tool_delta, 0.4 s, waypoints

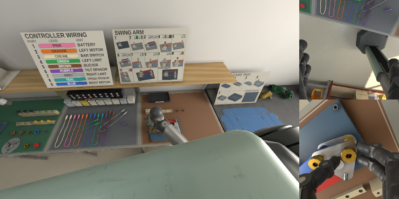R 39 747 254, 0 100 0, -91 0 42, 28, tips 0 -24 145, 23 22 147, 0 22 147, -23 99 132. L -486 236 133, 0 100 0, 97 0 23, 126, tips 0 76 145, 23 -74 147, 0 -74 147, -23 -74 147. Base. Head -13 56. Camera 1639, 0 83 56, 100 0 0

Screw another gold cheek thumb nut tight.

R503507500499500395499t500500500i500501499m500500500r500503498 L500500500 B500500500 E501500
